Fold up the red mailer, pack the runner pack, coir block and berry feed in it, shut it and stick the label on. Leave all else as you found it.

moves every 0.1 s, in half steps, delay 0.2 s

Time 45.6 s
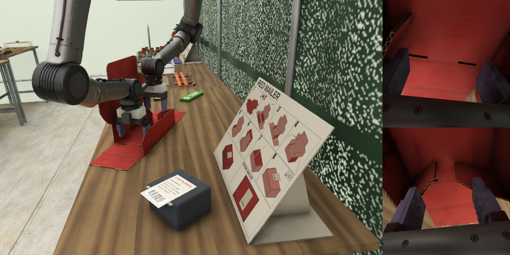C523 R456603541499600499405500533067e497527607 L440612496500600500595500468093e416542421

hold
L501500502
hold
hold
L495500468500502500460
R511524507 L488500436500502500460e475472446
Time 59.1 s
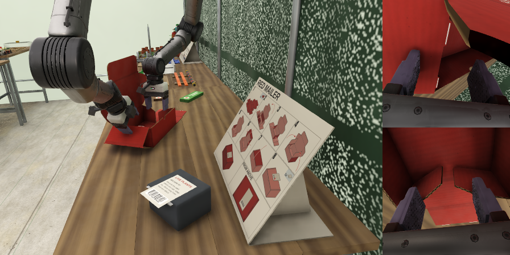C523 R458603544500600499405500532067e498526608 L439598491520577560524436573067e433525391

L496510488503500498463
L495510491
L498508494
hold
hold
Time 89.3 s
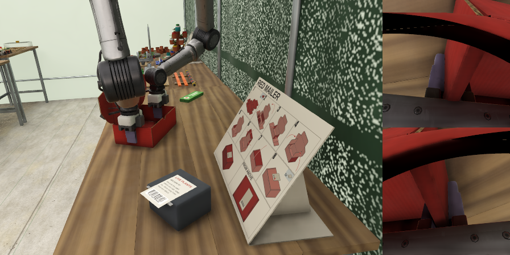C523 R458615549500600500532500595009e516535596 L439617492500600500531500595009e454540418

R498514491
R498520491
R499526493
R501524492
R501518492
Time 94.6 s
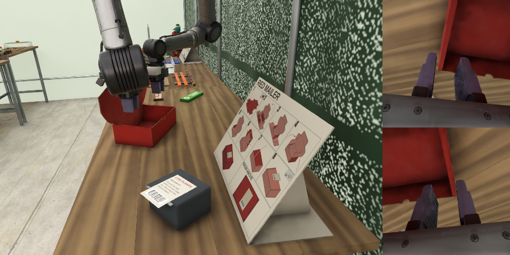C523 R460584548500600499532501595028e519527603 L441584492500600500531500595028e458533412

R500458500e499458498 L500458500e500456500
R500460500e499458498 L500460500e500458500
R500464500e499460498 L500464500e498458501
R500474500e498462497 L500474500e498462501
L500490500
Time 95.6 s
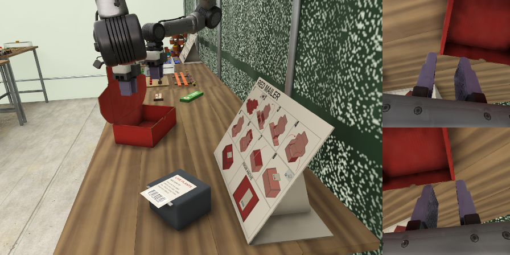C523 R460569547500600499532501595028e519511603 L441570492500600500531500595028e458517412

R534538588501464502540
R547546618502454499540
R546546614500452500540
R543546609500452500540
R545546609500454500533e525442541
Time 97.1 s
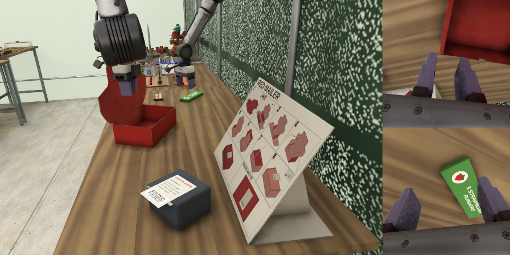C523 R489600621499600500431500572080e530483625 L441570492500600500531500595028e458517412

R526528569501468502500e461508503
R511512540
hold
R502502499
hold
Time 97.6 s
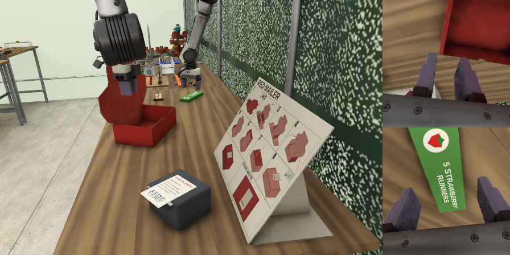C523 R496607639499600500415499553080e522484626 L441570492500600500531500595028e458517412

hold
R500528497
R500556497
R499566496
R500554497
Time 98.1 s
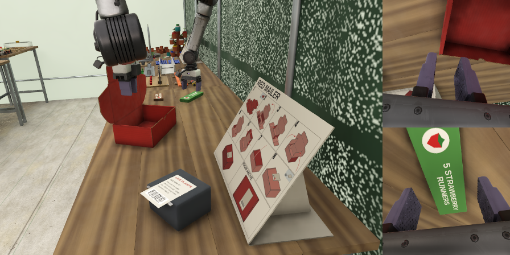C523 R496611639499600500415499553080e521486625 L441570492500600500531500595028e458517412

R501532502
hold
hold
hold
hold
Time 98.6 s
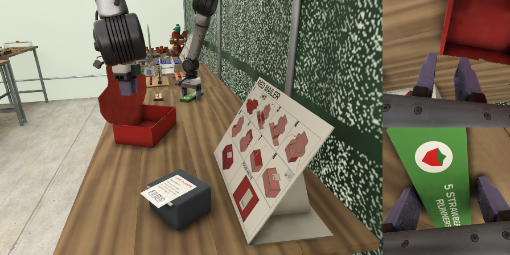C523 R496620638499600500415499553080e517498617 L441570492500600500531500595028e458517412

hold
R500498500
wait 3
R502500499500500500497
hold
hold
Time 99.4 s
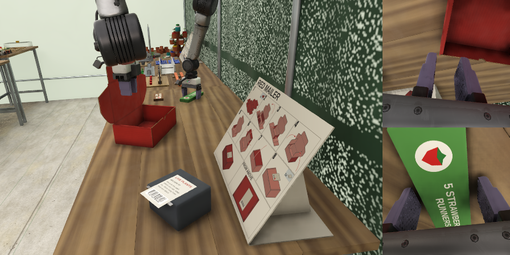C523 R496620638499600500415499553080e517497617 L441570492500600500531500595028e458517412

R500500500500500500497
R500500500500500500497
hold
R500500500500500500497
hold
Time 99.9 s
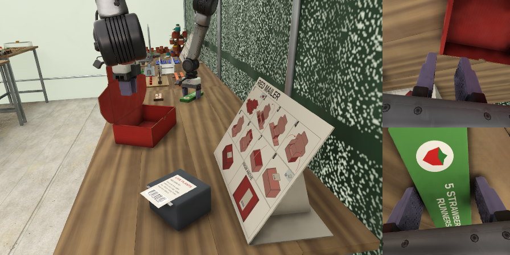C523 R496620638499600500415499553074e517497617 L441570492500600500531500595028e458517412

R500500500500500500497
hold
R498500501500500500497
hold
R500500500500500500497
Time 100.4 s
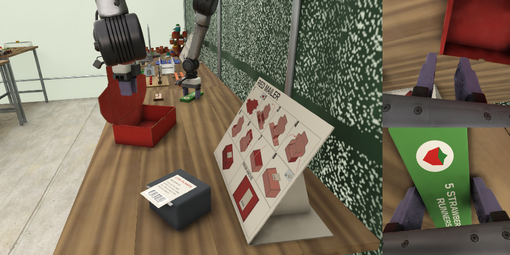C523 R496620638499600500415499553068e517497617 L441570492500600500531500595028e458517412

hold
R502500499500500500497
R500500500
R500500500500500500497
hold
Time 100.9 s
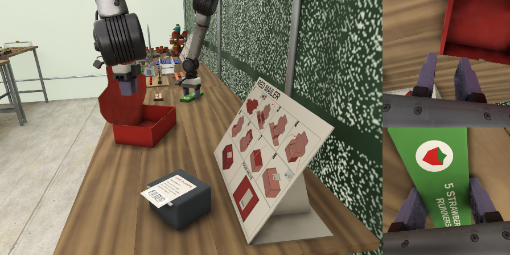C523 R496620638499600500415499553059e517497617 L441570492500600500531500595028e458517412

R500500500500500500497
hold
R500500500500500500497
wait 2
R497462500
R498424494
R492402481
R484408451499498498500
R471420418497494500500
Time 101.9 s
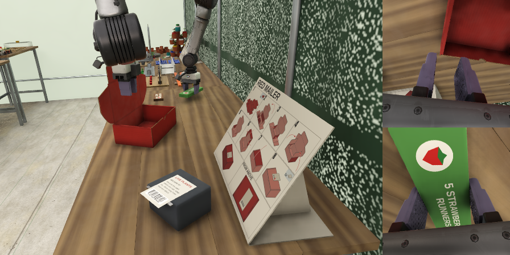C523 R496610638499600500415499553057e519489623 L441570492500600500531500595028e458517412

R463430402500492500500
R457446391500492500500
R453466382500494500500
R452484375498494501500e479532489
R451494373498492501500e465542484
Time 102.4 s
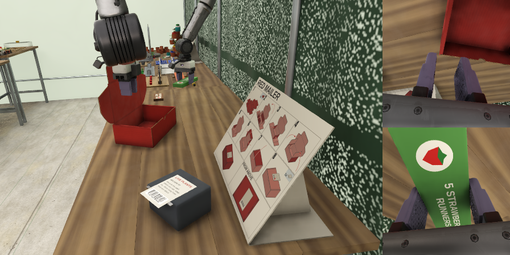C523 R487592615500600500413500548057e529477629 L441570492500600500531500595028e458517412

R451500373500492500500e458552479
R451500373500494500500e453558473
R453500372499494498500
R452500375497492500500
R451500373498492501500
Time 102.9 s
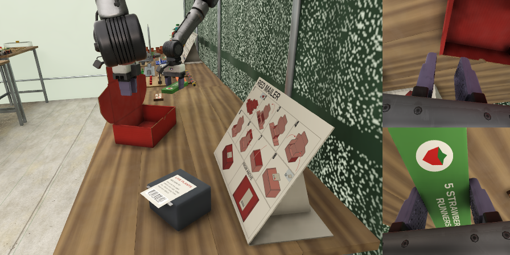C523 R475591583500600500410499543057e520488624 L441570492500600500531500595028e458517412

R451500373500494500500
R454500373500494500500
R452500375500492500500e428558432
R452498375500492500500e426554426
R451498373500494500500e429550416
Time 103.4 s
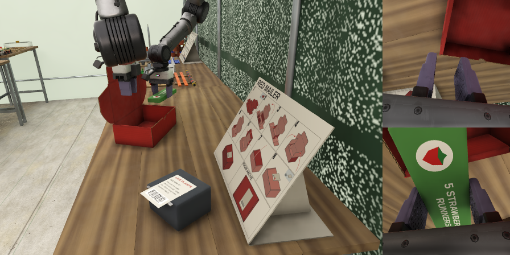C523 R462591550500600500407500538057e505505611 L441570492500600500531500595028e458517412

R454500373500494500500e433548408
R456500382500494500500
R472500425
R489498473500498500500
hold
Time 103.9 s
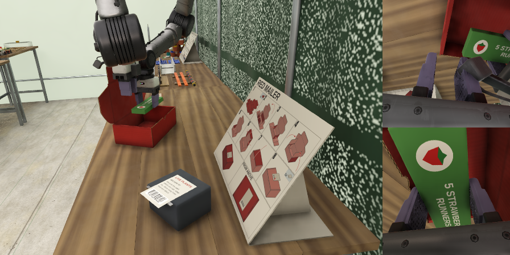C523 R450591519500600500405500532057e487517589 L441570492500600500531500595028e458517412

hold
hold
hold
R501500502
hold
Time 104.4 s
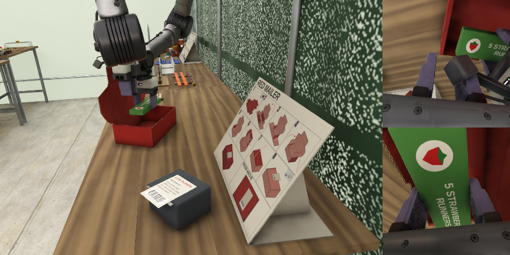C523 R450591518500600500405500532057e485518586 L441570492500600500531500595028e458517412

hold
R498534501
R497568502
R497586500
R494582499
R496580501
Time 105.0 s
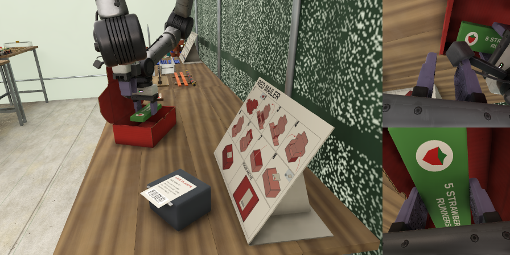C523 R449600518500600500405500532057e486520584 L441570492500600500531500595028e458517412

R496572501
R498552501
R498530501
R498512501
R500504500
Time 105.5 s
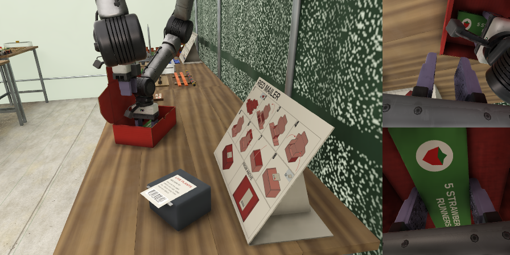C523 R449618518500600500405500532057e485523574 L441570492500600500531500595028e458517412

R500500500
hold
R500500500500500500519
hold
hold
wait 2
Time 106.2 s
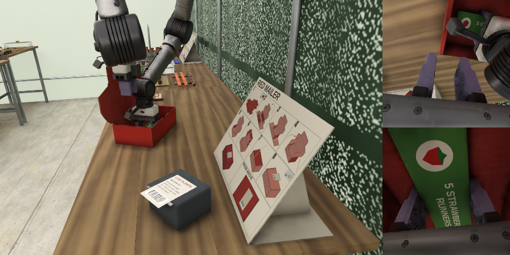C523 R449619518500600500405500532057e485524572 L441570492500600500531500595028e458517412

hold
hold
hold
R503458500e498490530
R504416499e501482553
R504394502e503478559
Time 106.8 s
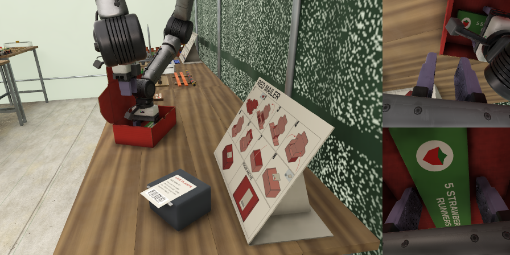C523 R449619518500600500405500532076e485524572 L441570492500600500531500595028e458517412

R508398501e505480552
R524410504
R542426515
R569448530
R589466542
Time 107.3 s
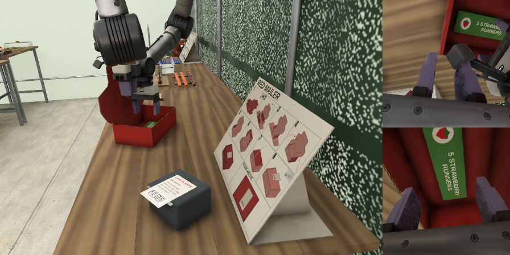C523 R451596518499600500405499532076e486519586 L441570492500600500531500595028e458517412

R601478548
R599482545
R565490528
R526496510
hold
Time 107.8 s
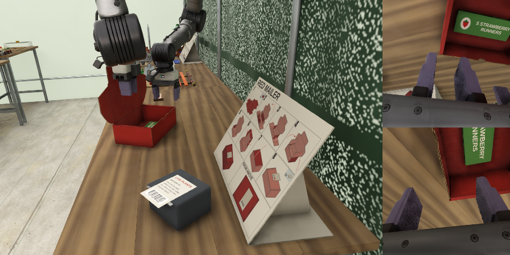C523 R472586528499600500405499532076e503514599 L441570492500600500531500595028e458517412

hold
B500500501
B500500510
B499500527
B499500546
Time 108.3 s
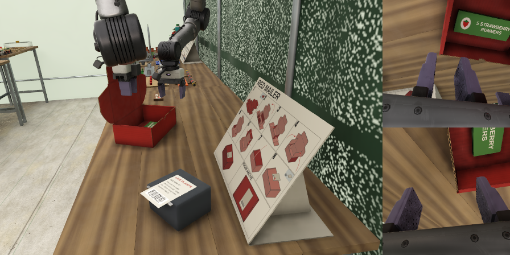C523 R476586530500600500405500532076e506513601 L441570492500600500531500595028e458517412

B500501559
B500501564
B499501561
B499500550
B500500533
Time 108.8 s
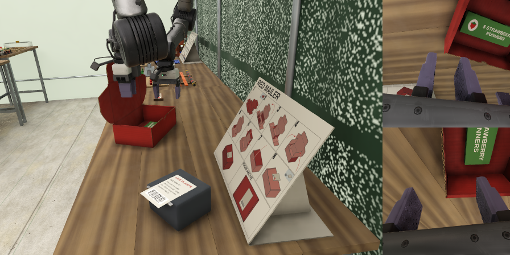C523 R471586528500600500402500518076e489513603 L441570486500600500518500598028e471517409

B500500514
hold
hold
hold
hold
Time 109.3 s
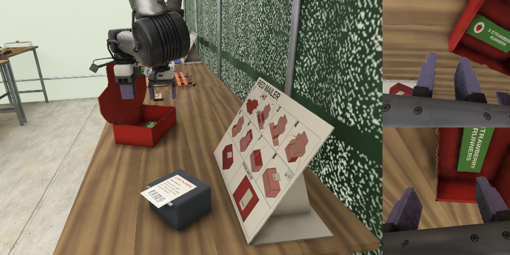C523 R467586527500600500400500506076e477513603 L443570481500600500505500600028e481517408

hold
R493500549500534500500
R483500598500566500500
R482500629500582500500
R481500624500584500500
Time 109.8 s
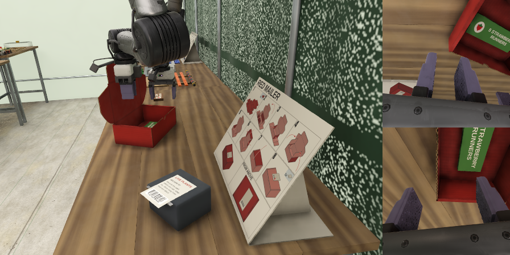C523 R466586529500600500401500514076e480512605 L443570481500600500506500600028e480517408

R480500620500584500500e557444559
R480500623500584500500e549444553
R478500624500582500500e546446545
R480502623500582500500e542448538
R480500620500582500500
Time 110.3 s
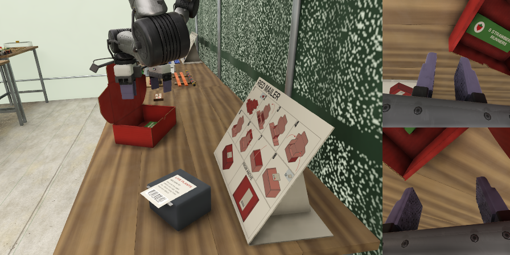C523 R462586558500600500431500572076e496498622 L443570481500600500506500600028e480517408

R480500620500582500500
R481500622500582500500
R480500623500582500500
R480500623500584500500
R480504620500582500500
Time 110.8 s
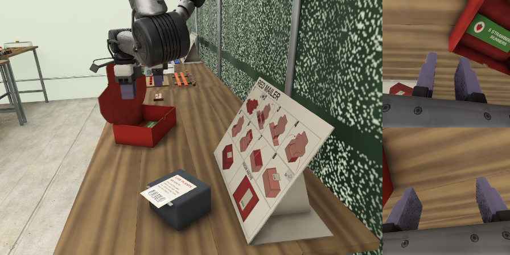C523 R456586593500600500505500600076e505486630 L443570481500600500506500600028e480517408

R482518613500582500500
R482536606500582500500e485512497
R483558598500582500500
R483572595502582499500
R486578585502580499500
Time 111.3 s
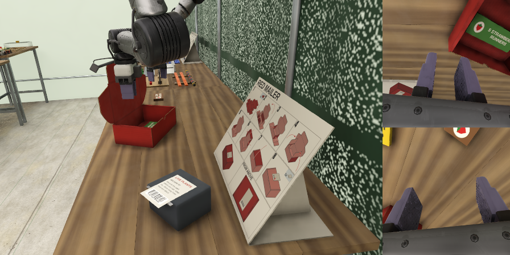C523 R451589623500600499572500570076e506483632 L443570481500600500506500600028e480517408

R486576580500574500500
R491552553500550500500
R497522522
R500504503503502500500
hold
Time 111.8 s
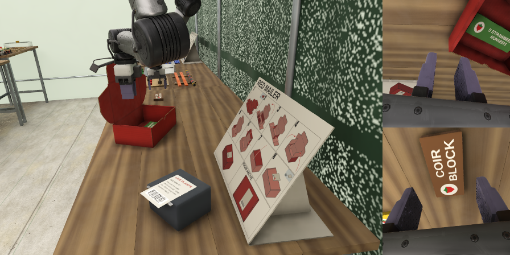C523 R448607644500600499599500511076e495497623 L443570481500600500506500600028e480517408

R500500500500500500500
R500500500
hold
hold
hold
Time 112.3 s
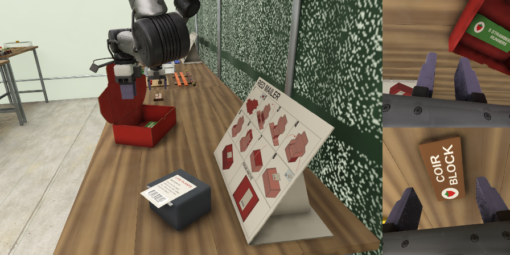C523 R448607644500600500600500510076e495497623 L443570481500600500506500600028e480517408

hold
R499498498
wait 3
R497530500
R494558499
R493566495500502500500
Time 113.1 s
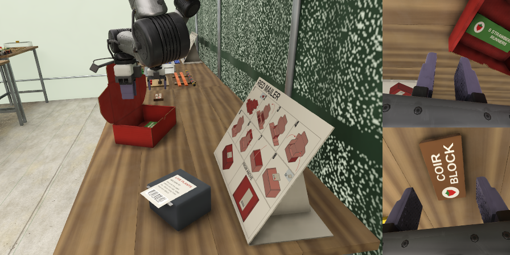C523 R448607644500600500600500510076e495497623 L443570481500600500506500600028e480517408

R497554500
R501530502
R500512500
hold
hold
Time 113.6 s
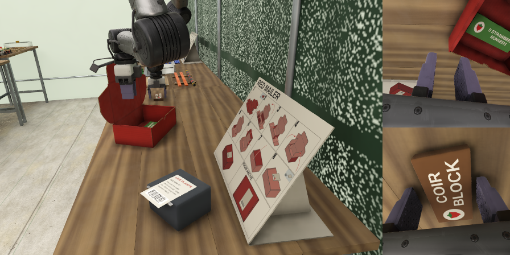C523 R447620644500600499600500509076e483508612 L443570481500600500506500600028e480517408

R500500500500500500497
hold
hold
R500500500500500500497
hold
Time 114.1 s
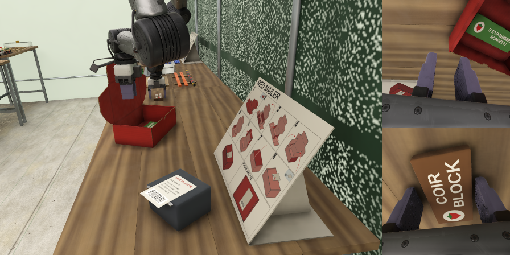C523 R447620644500600500600500509073e483508611 L443570481500600500506500600028e480517408

R500500500500500500497
hold
R500500500500500500497
hold
R500500500500500500497
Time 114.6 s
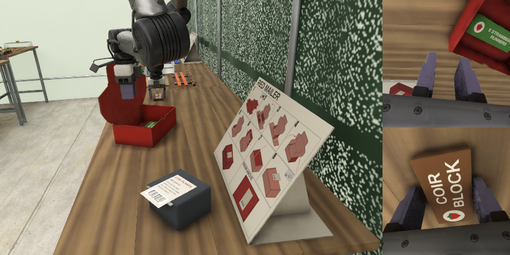C523 R447620644500600500600500509064e483508611 L443570481500600500506500600028e480517408

hold
R500500500500500500497
hold
R500500500500500500497
hold
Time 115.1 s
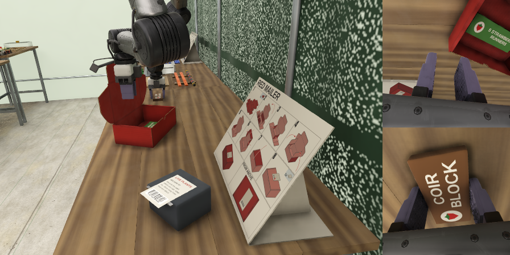C523 R447620644500600500600500509058e483508611 L443570481500600500506500600028e480517408

R500500500500500500497
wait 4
R500468500
R500436497
R516424485e574430571
R527432456500504500500
